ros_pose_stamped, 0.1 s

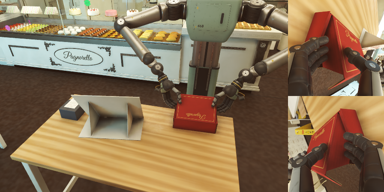R 463 -132 929, 39 60 -70, -25 -67 -70, 34, tips 0 -27 145, 23 24 146, 0 24 146, -23 24 147. L 450 98 930, 46 -55 -70, 33 -62 71, 32, tips 0 26 145, 23 -24 146, 0 -24 146, -23 -25 147. Base. Camera 1469 -8 1642, -79 -26 -55, -29 96 -3
right_pose: {position: {x: 0.4635, y: -0.1318, z: 0.9285}, orientation: {x: -0.902, y: 0.192, z: -0.139, w: 0.360}}
right_gripper: {position: 0.0340}
right_thumb: {thumb_x: 0.0000, thumb_y: -0.0274, thumb_z: 0.1454}
right_index: {index_x: 0.0230, index_y: 0.0239, index_z: 0.1463}
right_middle: {middle_x: 0.0000, middle_y: 0.0243, middle_z: 0.1464}
right_ring: {ring_x: -0.0230, ring_y: 0.0245, ring_z: 0.1465}
left_pose: {position: {x: 0.4496, y: 0.0979, z: 0.9305}, orientation: {x: 0.887, y: 0.250, z: 0.158, w: 0.355}}
left_gripper: {position: 0.0325}
left_thumb: {thumb_x: 0.0000, thumb_y: 0.0263, thumb_z: 0.1451}
left_index: {index_x: 0.0230, index_y: -0.0237, index_z: 0.1464}
left_middle: {middle_x: 0.0000, middle_y: -0.0239, middle_z: 0.1464}
left_ring: {ring_x: -0.0230, ring_y: -0.0253, ring_z: 0.1465}
base: {forward: 0.0000, left: 0.0000, turn_left: 0.000}

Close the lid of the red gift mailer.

right_pose: {position: {x: 0.4635, y: -0.1317, z: 0.9277}, orientation: {x: -0.903, y: 0.192, z: -0.139, w: 0.360}}
right_gripper: {position: 0.0310}
right_thumb: {thumb_x: 0.0000, thumb_y: -0.0246, thumb_z: 0.1447}
right_index: {index_x: 0.0230, index_y: 0.0247, index_z: 0.1465}
right_middle: {middle_x: 0.0000, middle_y: 0.0239, middle_z: 0.1465}
right_ring: {ring_x: -0.0230, ring_y: 0.0228, ring_z: 0.1464}
left_pose: {position: {x: 0.4461, y: 0.1109, z: 0.9576}, orientation: {x: 0.886, y: 0.252, z: 0.159, w: 0.355}}
left_gripper: {position: 0.0444}
left_thumb: {thumb_x: 0.0000, thumb_y: 0.0333, thumb_z: 0.1445}
left_index: {index_x: 0.0230, index_y: -0.0313, index_z: 0.1464}
left_middle: {middle_x: 0.0000, middle_y: -0.0315, middle_z: 0.1464}
left_ring: {ring_x: -0.0230, ring_y: -0.0298, ring_z: 0.1461}
base: {forward: 0.0000, left: 0.0001, turn_left: 0.000}
